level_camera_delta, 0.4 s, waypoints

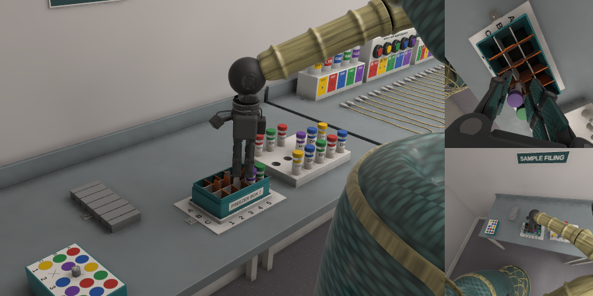R 65 563 1043, 0 100 0, 4 0 100, 34. Base. Camera 669, 1 44 90, 100 -3 0

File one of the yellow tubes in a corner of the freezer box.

R508480506500500500503 B500500500
